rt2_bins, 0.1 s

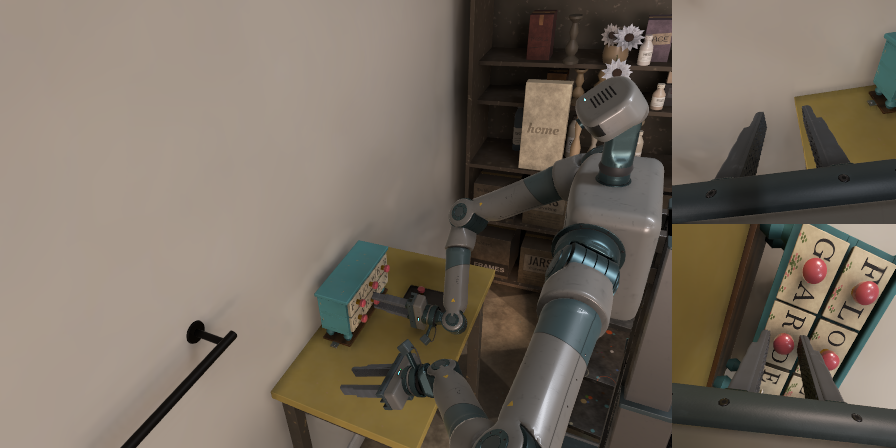R 657 2 85, 100 1 1, -1 22 97, 37. L 513 429 230, 90 0 -43, 0 -100 0, 48. Base. Camera 54 1116 1199, 46 -71 -53, -87 -48 -11

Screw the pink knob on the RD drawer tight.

0 128 128 128 163 129 130 220 128 128 128 128 128 128 159 128 128 128
